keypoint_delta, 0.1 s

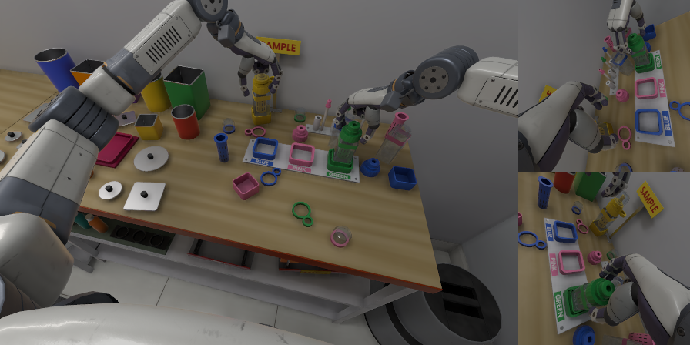R 237 398 448, 0 100 0, -58 0 81, 57, tips 15 11 124, 24 82 126, 6 82 126, -10 40 66, -22 39 60. L 2 338 540, 0 100 1, -96 0 -29, 54, tips 15 -12 124, 23 -81 125, 7 -81 125, -10 -40 66, -21 -39 60. Base. Camera 531, 0 78 62, 100 0 0

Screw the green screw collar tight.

R499500500517501523486501479t500500500i500500500m500500500r500500500l501500499 L500500500504500501496500499t500500500m500499500r500500499l501500499 B500500500
